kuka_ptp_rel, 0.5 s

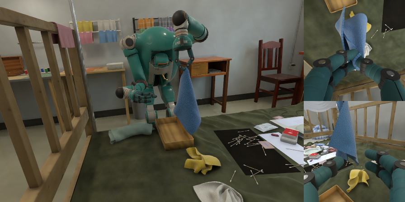R joints 43 -11 46 101 70 -78 9, 572 -187 313, 75 66 -1, 66 -75 1, 35, tips 0 -27 145, 12 25 147, -12 26 146. L joints 119 21 -55 50 64 -94 -64, 676 -36 472, 27 -2 -96, 40 91 10, 0, tips 0 7 145, 12 -2 146, -12 -2 147. Torso joints 351. Base. Camera 1448 -365 597, -93 19 -32, 22 97 -6

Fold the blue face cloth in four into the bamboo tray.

R: GRIP(34.9)
L: PTP_REL {A1 1.16, A2 -1.50, A3 1.25, A4 -6.07, A5 1.96, A6 -2.46, A7 15.00}
